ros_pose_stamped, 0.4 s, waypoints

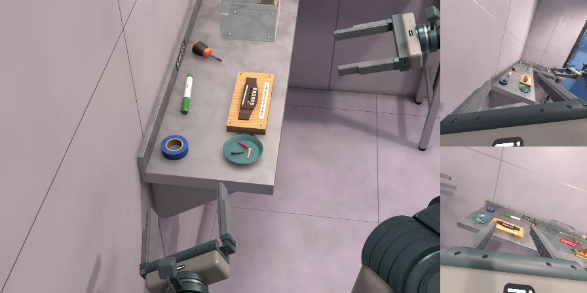R 632 -19 159, 48 85 -23, 88 -45 17, 95. L 378 468 171, 92 -38 -7, -32 -86 41, 128. Camera -264 670 1014, 64 -27 -72, -43 -90 -4
right_pose: {position: {x: 0.6316, y: -0.0188, z: 0.1590}, orientation: {x: -0.642, y: -0.452, z: -0.560, w: 0.264}}
right_gripper: {position: 0.0955}
left_pose: {position: {x: 0.3781, y: 0.4684, z: 0.1710}, orientation: {x: 0.732, y: 0.011, z: 0.627, w: 0.268}}
left_gripper: {position: 0.1280}

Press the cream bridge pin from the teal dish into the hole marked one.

right_pose: {position: {x: 0.6355, y: 0.0282, z: 0.1498}, orientation: {x: -0.604, y: -0.602, z: -0.471, w: 0.226}}
right_gripper: {position: 0.0805}
left_pose: {position: {x: 0.3779, y: 0.4683, z: 0.1710}, orientation: {x: 0.731, y: 0.010, z: 0.627, w: 0.268}}
